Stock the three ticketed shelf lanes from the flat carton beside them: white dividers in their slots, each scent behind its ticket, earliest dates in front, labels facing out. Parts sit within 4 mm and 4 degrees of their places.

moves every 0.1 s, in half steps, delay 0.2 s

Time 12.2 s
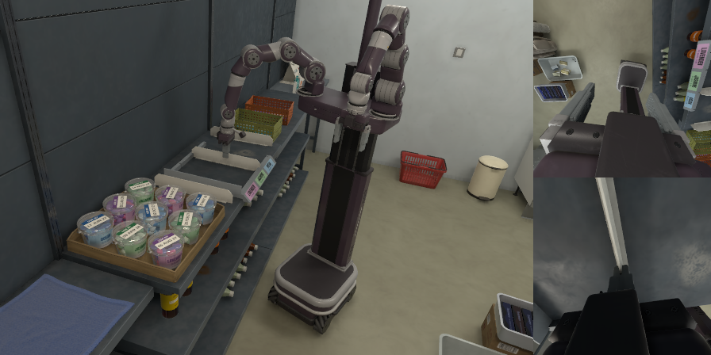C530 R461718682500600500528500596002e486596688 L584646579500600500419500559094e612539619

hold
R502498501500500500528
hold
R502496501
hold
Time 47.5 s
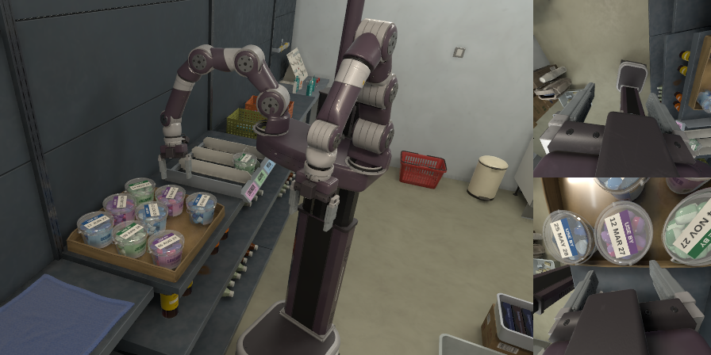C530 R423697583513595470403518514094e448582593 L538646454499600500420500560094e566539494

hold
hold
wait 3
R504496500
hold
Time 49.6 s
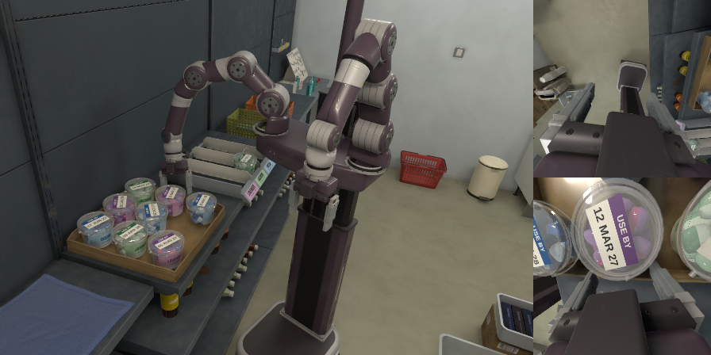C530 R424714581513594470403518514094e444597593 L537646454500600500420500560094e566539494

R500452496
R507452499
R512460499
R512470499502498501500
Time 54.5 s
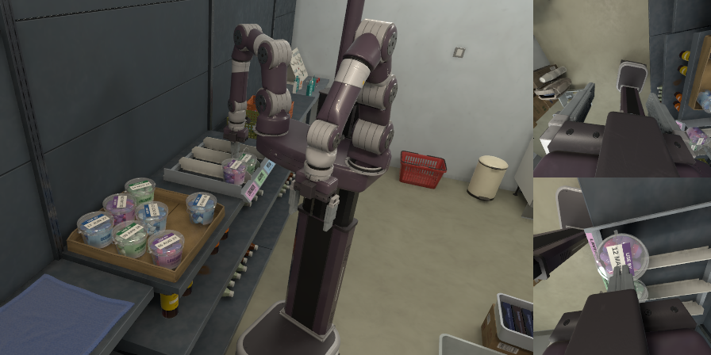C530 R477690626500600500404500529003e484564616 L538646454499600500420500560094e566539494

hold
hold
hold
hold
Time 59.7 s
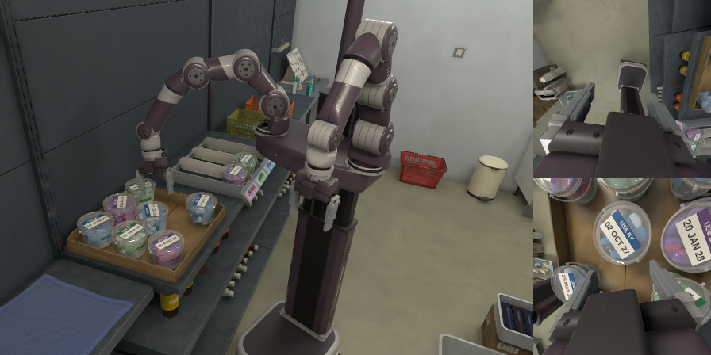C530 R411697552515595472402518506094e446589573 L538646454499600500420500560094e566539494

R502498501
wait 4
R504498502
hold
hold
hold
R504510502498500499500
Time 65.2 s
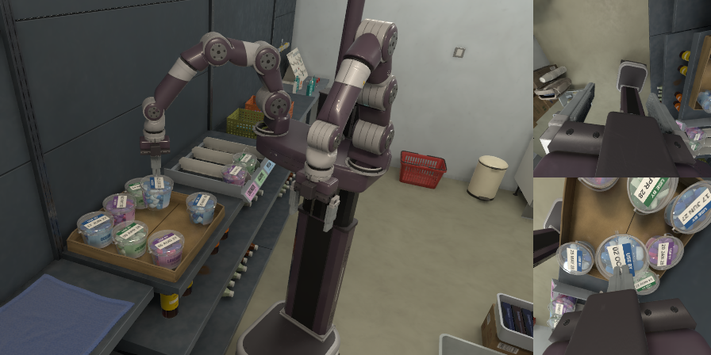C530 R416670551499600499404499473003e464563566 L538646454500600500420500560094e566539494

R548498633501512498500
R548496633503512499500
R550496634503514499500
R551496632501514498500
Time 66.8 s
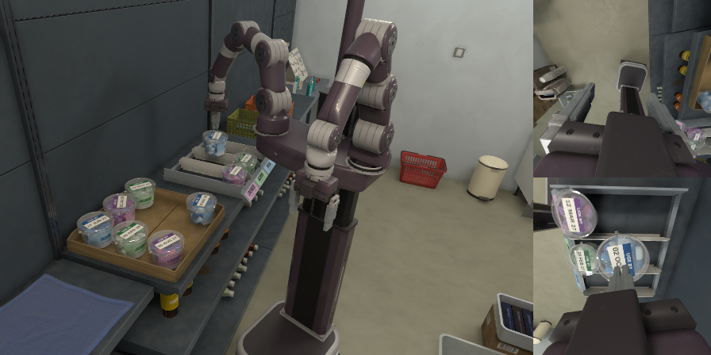C530 R454670662500600499401500511003e482564622 L538646454499600500420500560094e566539494

R548500633502512501500
R546514625502512501500
R543534612503514499500
R528566570503512499500
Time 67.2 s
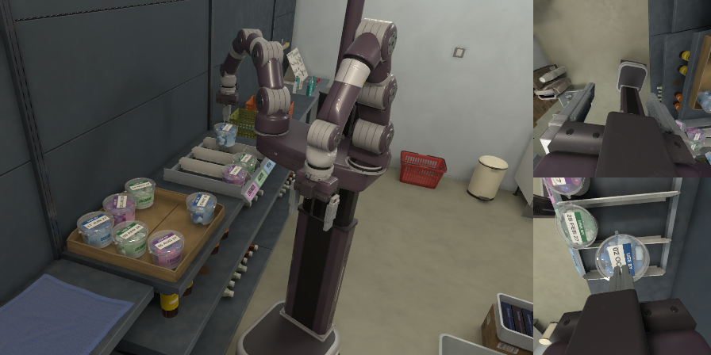C530 R464671690500600498402500520003e486575638 L538646455499600500420500560094e566539494

R513586529502510501500
R503574504502508501500
R500546496502506501500
R500520496
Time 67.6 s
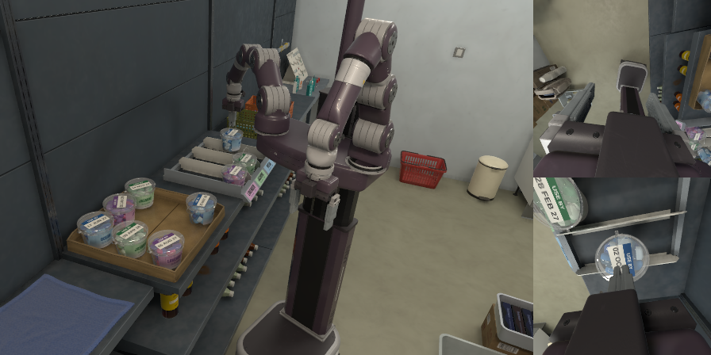C530 R467687700500600499404500528003e486590646 L538645455499600499420500560094e566539494

R502508496
hold
hold
hold
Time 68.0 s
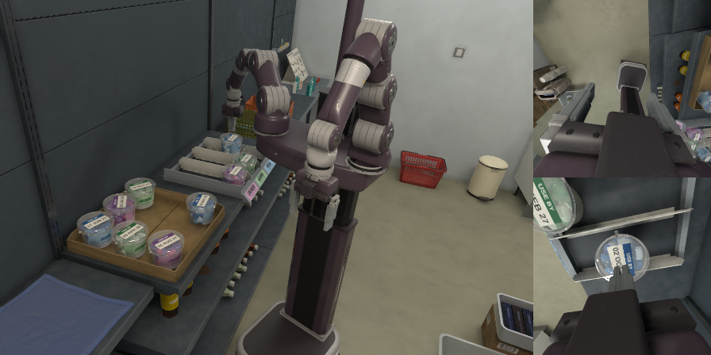C530 R467690699500600500404500529003e486592647 L538646455499600499420500560094e566539494

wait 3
R502496496
R501496494
hold
hold
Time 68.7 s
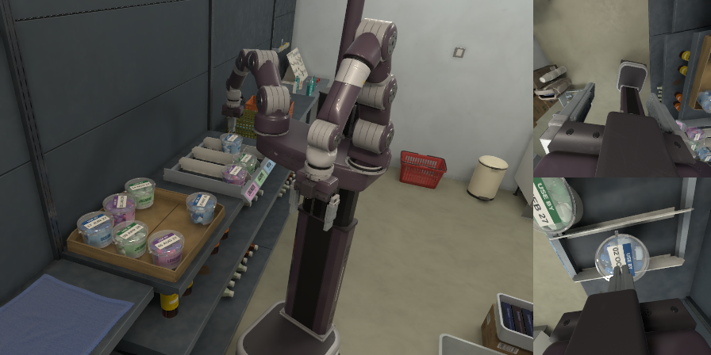C530 R467690699500600500404500529003e486592647 L538646455499600499420500560094e566539494

hold
R502504496
R503514495
R503520495
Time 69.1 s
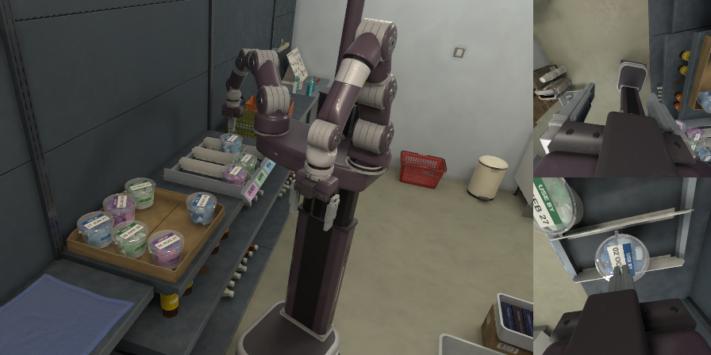C530 R467691699500600500404500529003e486592647 L538646455499600499420500560094e566539494

R501518498
R501514498
R501508498
hold
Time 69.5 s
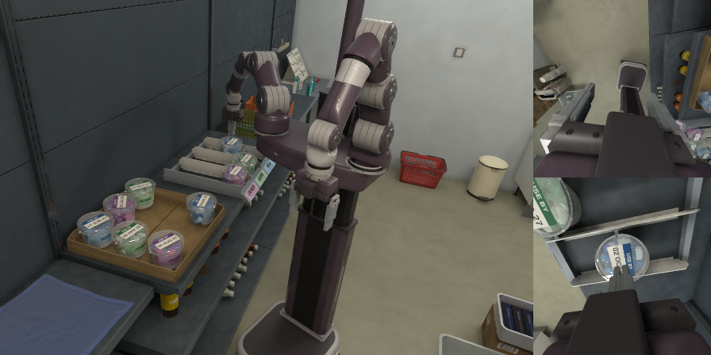C530 R467696699500600500404500529003e486596648 L538646455499600499420500560094e566539494

R502496496
hold
hold
R501498498500500500519
hold
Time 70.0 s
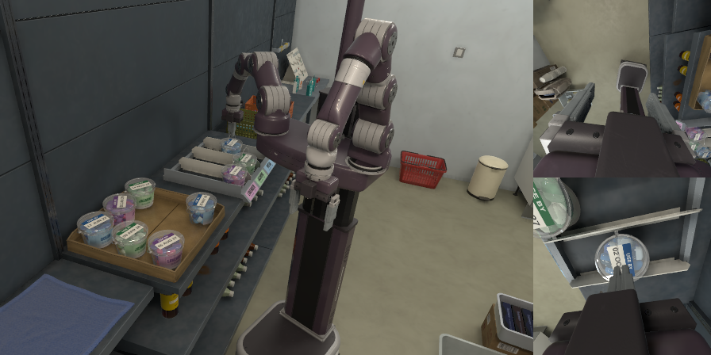C530 R467696698500600500404500529003e486596648 L538646455499600499420500560094e566539494

hold
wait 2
R501496498
R501492498
R502476496
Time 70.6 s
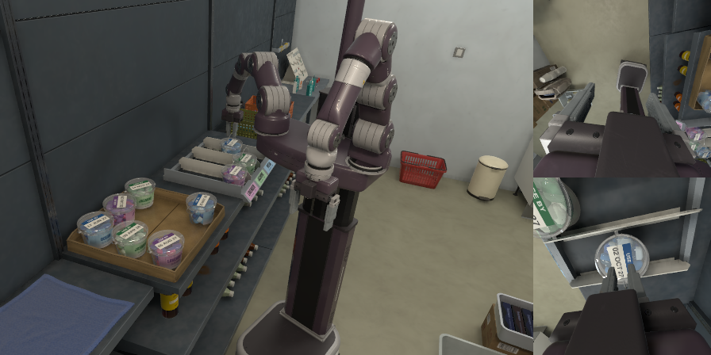C530 R467696699500600500404500529022e486596648 L538646455499600499420500560094e566539494

R502460496
R501456498
R501462498
R501478498
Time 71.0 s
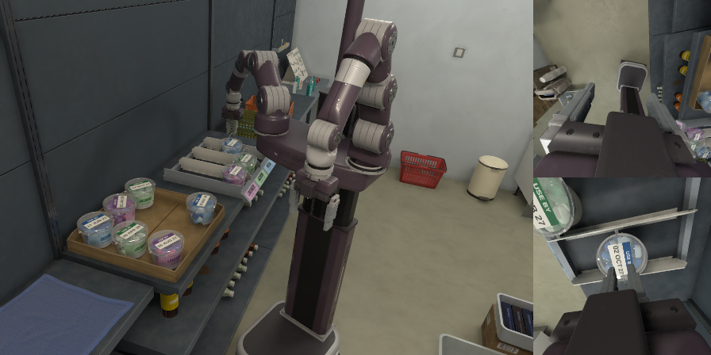C530 R467691698500600500404500529022e486591646 L538646455499600499420500560094e566539494

R501492498
hold
hold
B501501500
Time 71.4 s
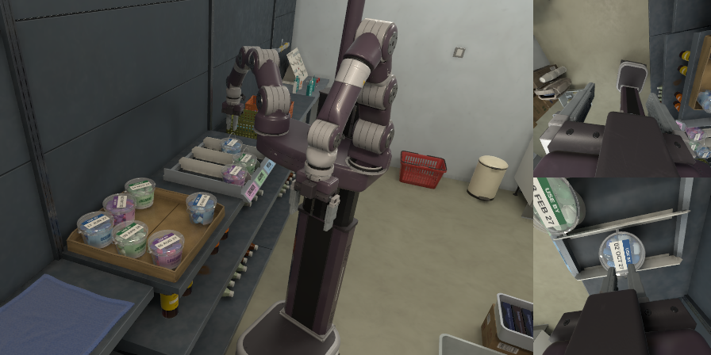C530 R467687698500600500404500529022e486589646 L538646455499600499420500560094e566539494

B510503500
B524508500
B536512500
B540514500
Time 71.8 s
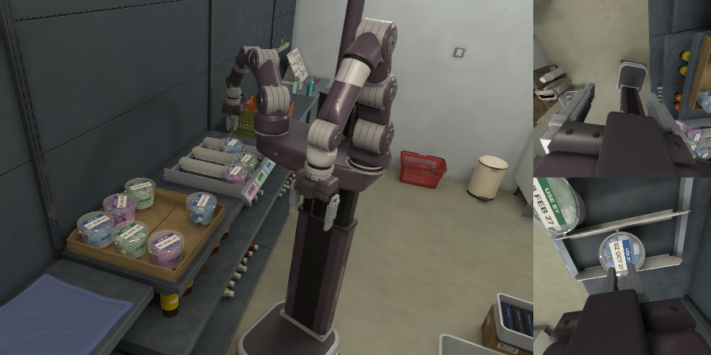C530 R467688697500600499404500529022e485589642 L538645454499600499420500560094e564539490

B535512500
B521507500
hold
R509506522
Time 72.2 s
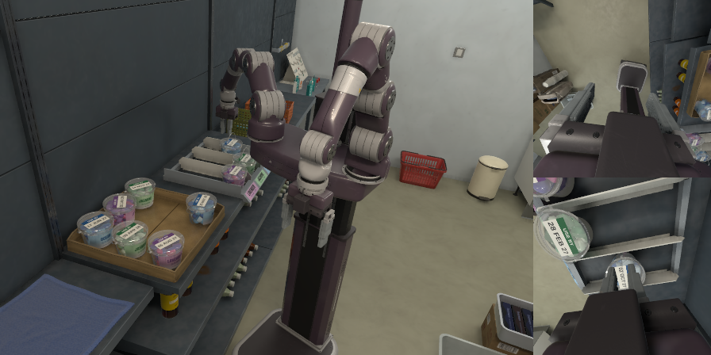C530 R461686678500600501404500529022e480589628 L531647434500600500420500560094e560539476

hold
hold
hold
hold
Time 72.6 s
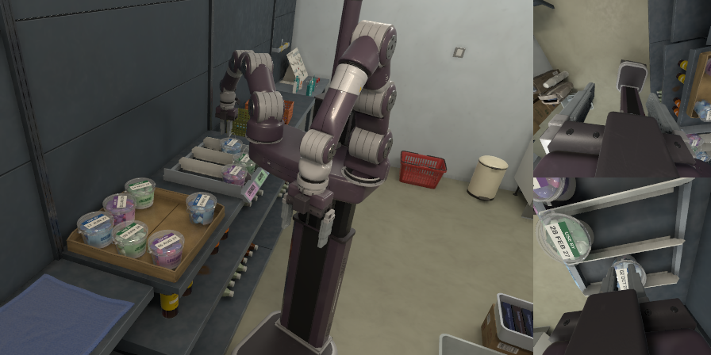C530 R462688682500600499404500529022e480589628 L533645439499600499420500560094e560539476

hold
hold
hold
hold
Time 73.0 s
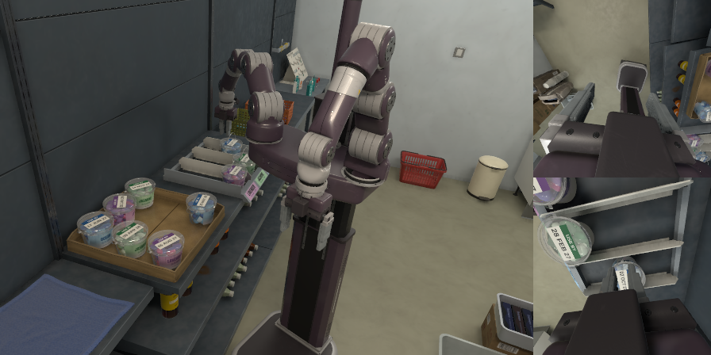C530 R461687679500600500404500529022e480589628 L532646435500600500420500560094e560539476

R490498479500506500500
R476498453500514500540
R463500426500522500540
R452502407500528500540
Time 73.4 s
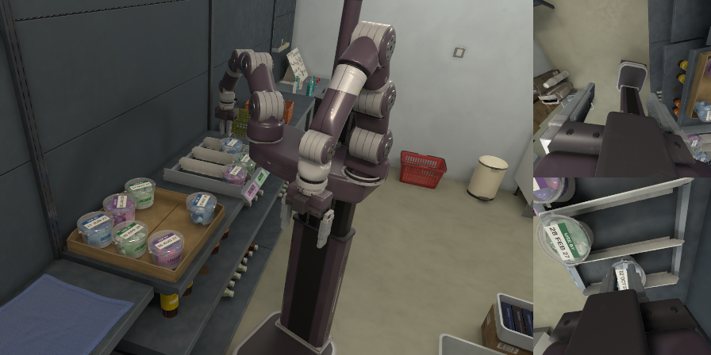C530 R460687678500600499405500532022e479587626 L532645437499600499420500560094e560539476

R443506394500534500533
R438508389500536500500
R438510387498538499500
R438512385497538501500
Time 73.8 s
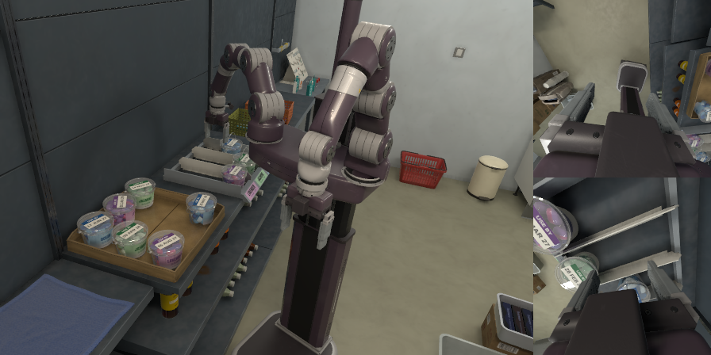C530 R449689659500600500414500551094e471581616 L532646436499600499420500560094e560539476

R437512384496536503500
R435510383494536504500
R437510384492538507500
R437512384488538510500
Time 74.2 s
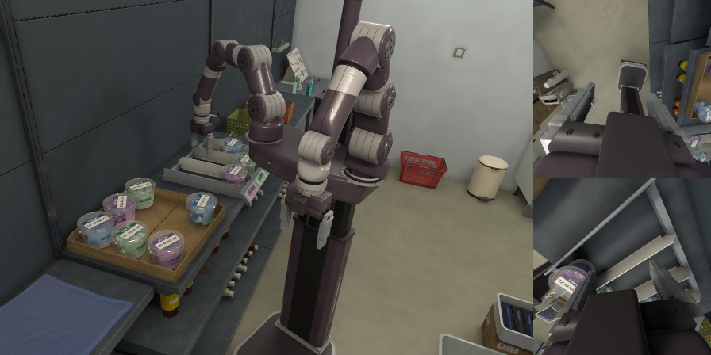C530 R435692635499600500431500572094e462578604 L532646436500600499420500560094e560539476

R436512386487536509500
R435512383487536509500
R435512383487538509500
R436510386485536508500
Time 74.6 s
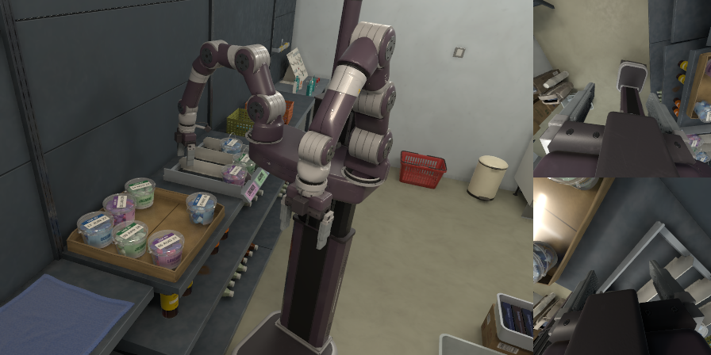C530 R421694611493600494452502588094e455578593 L532646436500600499420500560094e560539476

R441508398486532506500
R449506413488528505500
R465504440491520505500
R480502463494512504500
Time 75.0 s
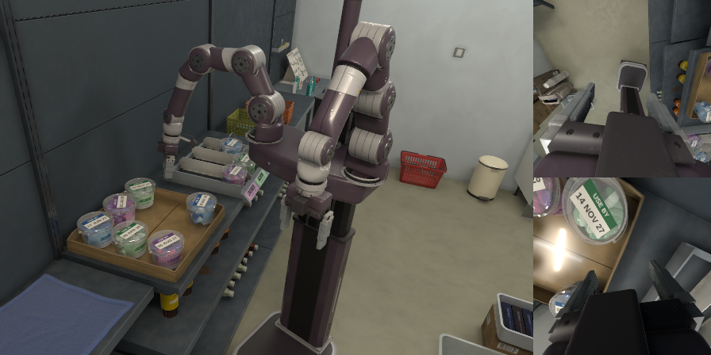C530 R408697588487598488475509597094e448581582 L531646436500600499420500560094e560539476

R489498481496506505500
R495498491496502503500
hold
R501498498
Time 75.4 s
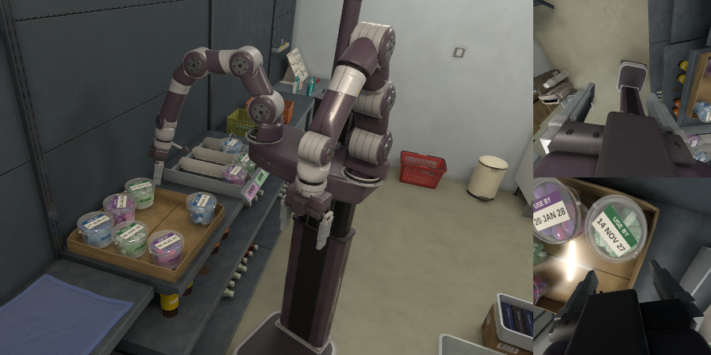C530 R404698581483598486483512598094e447582579 L531646436500600500420500560094e560539476

hold
hold
hold
hold
hold
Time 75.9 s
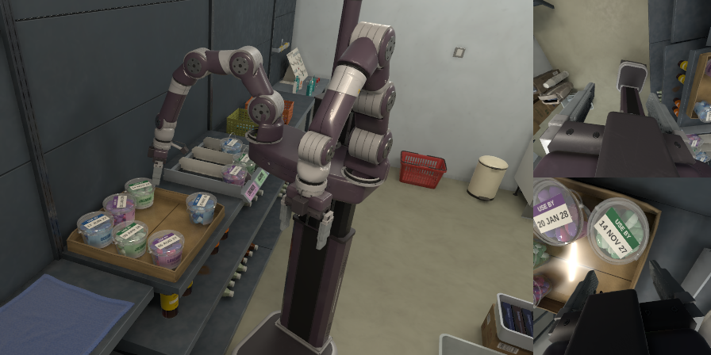C530 R404698581483597485483512598094e447582579 L532646436500600500420500560094e560539476

R505496503
hold
R504498502
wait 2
R504510497
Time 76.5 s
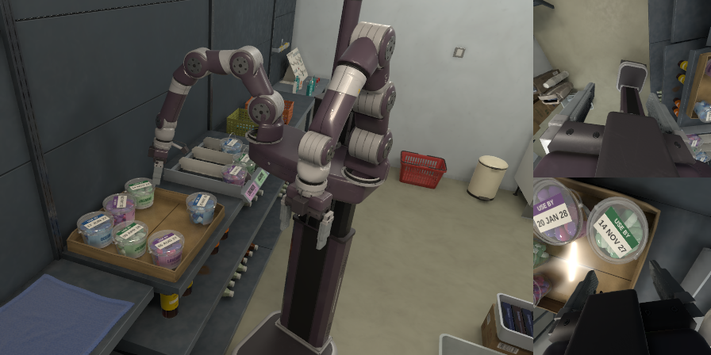C530 R404698581483597485483512598094e447582579 L532646436500600500420500560094e560539476

R504522493500502500500
R504536493
R502544496
R501548498
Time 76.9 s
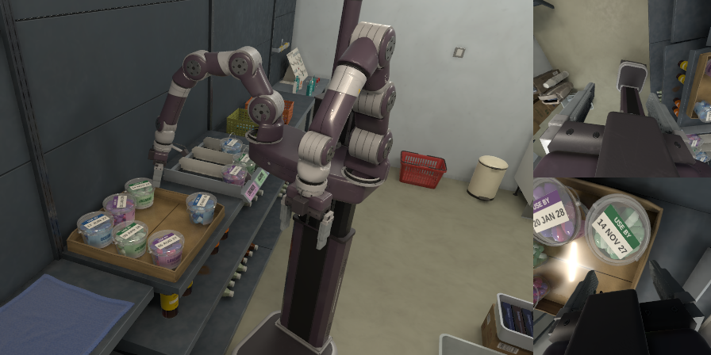C530 R404702580484597485484513598094e446586579 L532646436499600500420500560094e560539476

R501544498
R497528492
R495508488
R493488492
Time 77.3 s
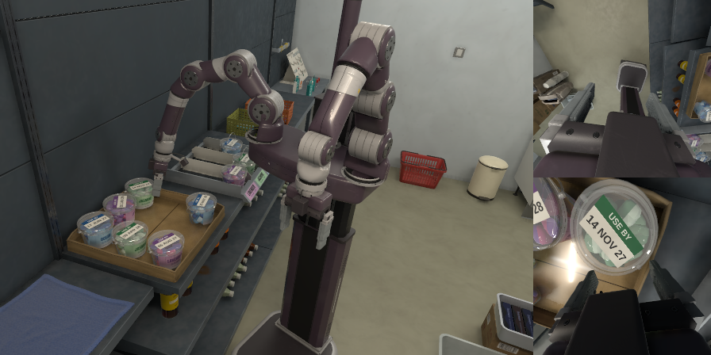C530 R403712579484597485484513598094e444594579 L531646436500600500420500560094e560539476

R497476496
R503464495
R509458491
R509468491
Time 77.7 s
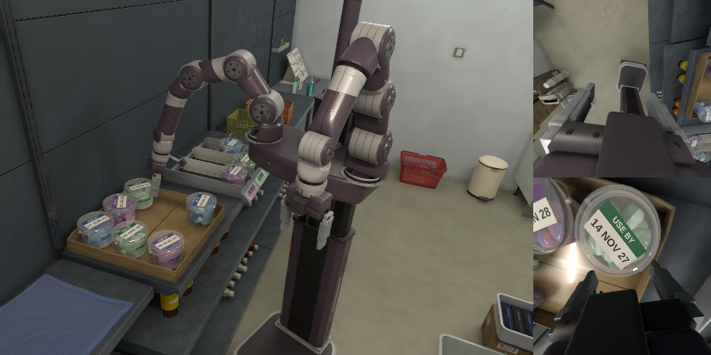C530 R402708578483597485484512598094e444591578 L532646436500600500420500560094e560539476

R501484498501494498500
R483492521510470494500
R460494541520444487500
R432496525523432485500
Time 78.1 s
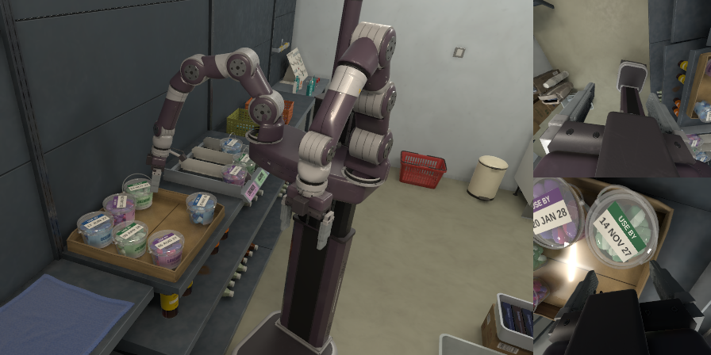C530 R402704578486598486476510597094e443587577 L532646436499600500420500560094e560539476

R421496492523436485500
R447480472518458491500
R486462464
R515458465
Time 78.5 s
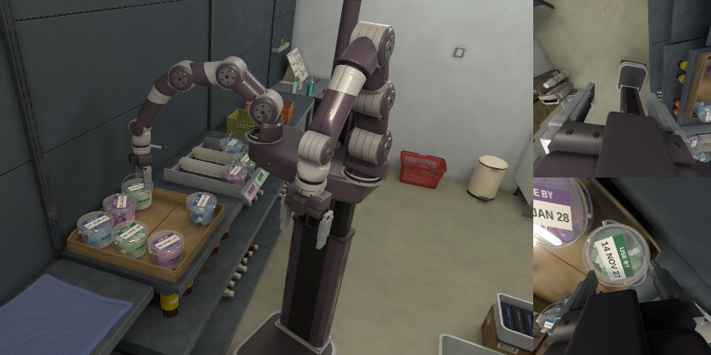C530 R388702579500600499439501579094e434593572 L531646436500600499420500560094e560539476

R526464470
R520476481
R508486493498500499466
R491498513
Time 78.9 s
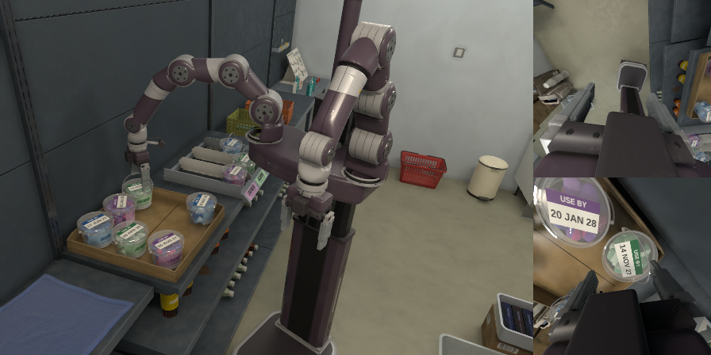C530 R391695573499600500438499579094e437586568 L532646436499600500420500560094e560539476

R480504528500500500460
R486504524500500500460
R495498511500500500460
hold
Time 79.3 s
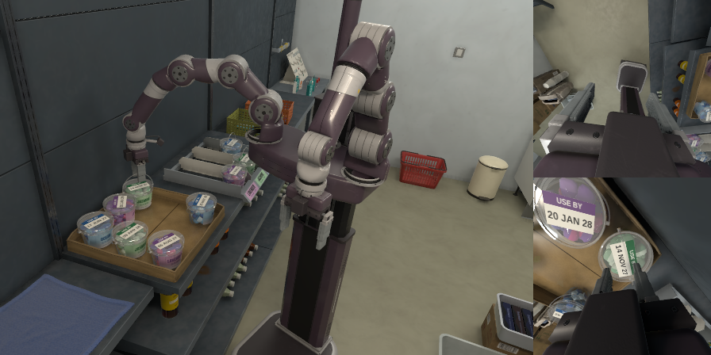C530 R388696576500600500438500579020e435588570 L531646436500600500420500560094e560539476

hold
hold
hold
hold
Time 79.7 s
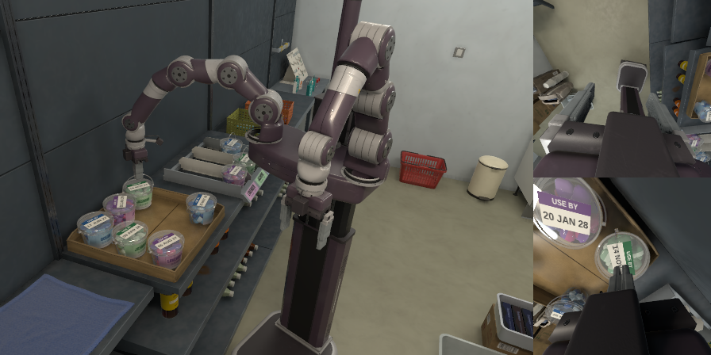C530 R388696576500600500438500579003e435588570 L532646436500600500420500560094e560539476

hold
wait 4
R503472499
R503446499
R502416501500496500500
